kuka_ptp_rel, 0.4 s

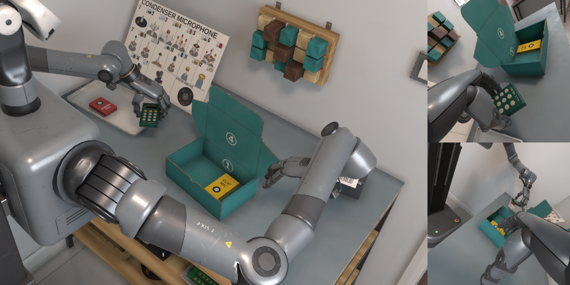R joints 27 65 -13 89 111 -97 -78, 511 -344 179, -1 10 -100, -15 98 10, 96, tips 17 -13 122, 29 105 124, 6 107 125, -18 107 121. L joints 25 70 -39 124 64 -51 6, 516 180 122, 0 1 -100, -68 74 1, 53, tips 17 -11 124, 27 -80 125, 6 -81 124, -16 -82 121. Torso joints 683. Camera -245 -700 1059, 58 47 -67, 67 -74 7

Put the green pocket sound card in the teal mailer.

R: PTP_REL {A1 -0.30, A2 0.21, A3 0.22, A4 0.40, A5 0.14, A6 0.11, A7 0.09}
L: PTP_REL {A1 17.08, A2 -17.55, A3 -8.83, A4 -11.62, A5 16.79, A6 -11.52, A7 -30.80}
L: GRIP(38.5)
L: SET_thumb({thumb_x 1.7, thumb_y -0.8, thumb_z 0.1})
